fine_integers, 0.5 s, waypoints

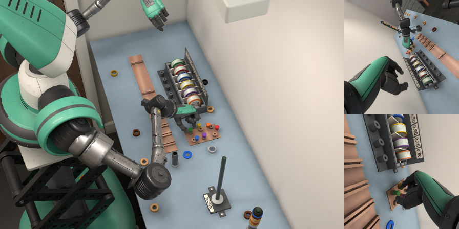R 499 -155 41, 17 -45 -87, 94 35 1, 12, tips 15 28 124, 15 66 126, 6 43 74, -10 40 66, -22 39 60. L 540 183 286, 40 -7 -91, 17 98 0, 16, tips 15 -25 124, 15 -68 126, 6 -44 74, -10 -40 66, -21 -39 60. Base. Camera -47 -1054 1540, 27 53 -80, 89 -46 0
49894,-15534,4120,15407,22126,-3905,1194,1470,2773,12401,1496,6589,12558,640,4343,7400,-962,4034,6630,-2152,3928,5988,54019,18335,28571,2348,27168,-564,1564,1527,-2535,12427,1504,-6830,12565,623,-4369,7391,-979,-4022,6564,-2095,-3866,5980,0,0,0

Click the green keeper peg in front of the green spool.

49866,-15590,3028,15406,22129,-3910,1105,1465,2966,12402,1486,6280,12557,607,4362,7370,-963,4039,6633,-2122,3859,5923,54046,18331,28528,2348,27169,-565,1562,1547,-2564,12424,1481,-6806,12562,612,-4329,7368,-986,-4020,6541,-2062,-3861,5983,0,-7,-2
